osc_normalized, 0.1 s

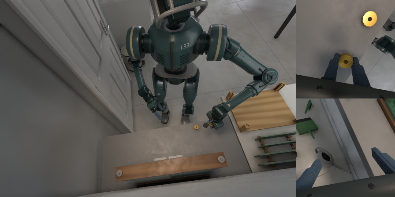R 292 -73 46, 42 60 -68, 83 5 56, 110. L 336 277 53, 0 0 -100, -85 -52 0, 27. Base. Camera 709 75 1076, -44 -22 -87, -18 97 -16

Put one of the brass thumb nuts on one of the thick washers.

[0.000, 0.000, 0.000, 0.000, 0.000, 0.000, -1.00, 0.084, 0.027, 0.118, 0.000, -0.002, -0.056, 0.71, 0.000, 0.000, 0.000]
